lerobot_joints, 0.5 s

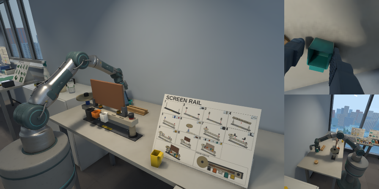R joints -22 51 70 -16 51 63, 720 219 28, 22 -14 -97, 53 85 0, 55. Torso joints 63. Base. Camera 5 -1028 588, 54 77 -34, 80 -59 -7
{"j1.pos": -21.7, "j2.pos": 51.2, "j3.pos": 70.1, "j4.pos": -15.7, "j5.pos": 50.7, "j6.pos": 63.1, "grip.pos": 61, "t1.pos": 63.4, "forward.pos": 0.0, "left.pos": 0.0, "turn_left.pos": 0.0}

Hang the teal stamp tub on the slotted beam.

{"j1.pos": -21.8, "j2.pos": 51.3, "j3.pos": 70.0, "j4.pos": -15.7, "j5.pos": 50.8, "j6.pos": 63.2, "grip.pos": 43, "t1.pos": 63.4, "forward.pos": 0.0, "left.pos": 0.0, "turn_left.pos": 0.0}
